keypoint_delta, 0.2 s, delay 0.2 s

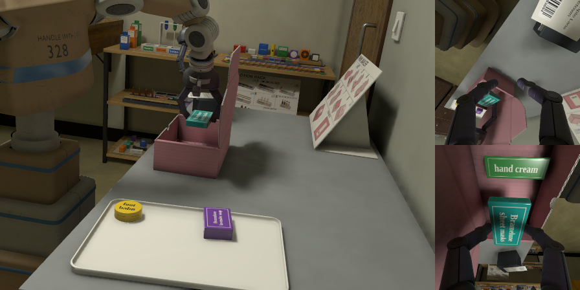R -13 327 1146, 6 94 34, -99 0 15, 52, tips 0 -34 146, 0 35 146. L -47 262 1369, 12 94 -33, 82 9 57, 33, tips 0 25 146, 0 -25 147. Base. Camera 1212, 3 33 94, 100 -10 0

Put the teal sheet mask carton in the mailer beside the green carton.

R499531500486500503515500499t500511498i500484497 L500500500504500503496499498t500500500i500500500 B500500500
